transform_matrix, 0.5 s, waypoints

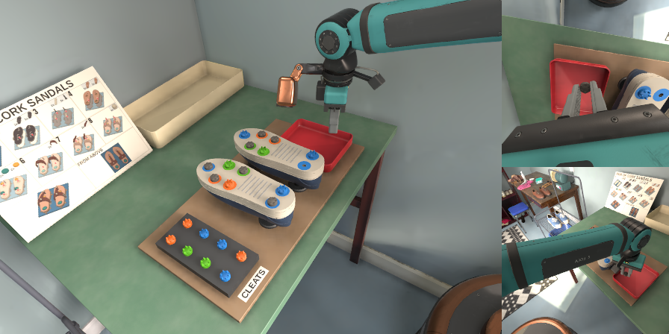R 669 39 121, 0 0 -100, -55 84 0, 19. Camera 280 603 610, 59 -44 -67, -67 -74 -10
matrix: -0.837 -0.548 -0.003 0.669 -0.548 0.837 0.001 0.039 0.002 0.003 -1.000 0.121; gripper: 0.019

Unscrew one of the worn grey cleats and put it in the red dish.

matrix: -0.944 -0.329 -0.002 0.672 -0.329 0.944 0.001 0.026 0.002 0.001 -1.000 0.039; gripper: 0.000
